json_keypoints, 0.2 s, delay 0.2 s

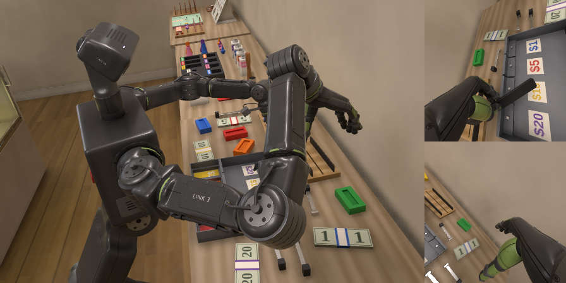R 458 -282 382, 0 0 -100, 100 0 0, 96, tips 15 -12 123, 21 106 124, 4 106 125, -13 107 122, -28 104 102. L 521 76 100, -9 22 -97, -35 91 24, 0, tips 15 -41 123, 24 -53 125, 6 -53 125, -10 -42 56, -22 -42 51. Base. Camera -1 -879 847, 25 81 -53, 92 -37 -12
{"right": {"points": [458.4, -282.3, 502.2, 400.1, -282.0, 382.3, 516.1, -282.1, 382.1], "thumb": [14.9, -12.0, 123.1], "index": [21.1, 105.6, 124.2], "middle": [3.9, 106.3, 125.3], "ring": [-12.5, 106.7, 121.6], "little": [-28.2, 104.4, 102.2]}, "left": {"points": [531.5, 48.9, 216.4, 517.5, 84.8, 102.3, 524.4, 66.6, 97.5], "thumb": [15.2, -40.7, 123.2], "index": [23.6, -53.1, 125.4], "middle": [6.1, -53.0, 125.3], "ring": [-9.9, -42.2, 56.0], "little": [-22.0, -42.0, 50.7]}, "base": [0.0, 0.0, 0.000]}

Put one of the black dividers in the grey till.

{"right": {"points": [458.3, -282.2, 502.2, 400.2, -282.0, 382.2, 516.2, -282.1, 382.1]}, "left": {"points": [481.3, 37.9, 208.7, 476.9, 87.1, 98.9, 478.3, 68.3, 92.2], "thumb": [21.3, -80.8, 97.1], "index": [17.9, -29.0, 112.6], "middle": [4.2, -30.1, 110.7], "ring": [-10.0, -42.0, 56.3], "little": [-21.4, -41.6, 50.9]}, "base": [-0.1, 0.1, 0.000]}
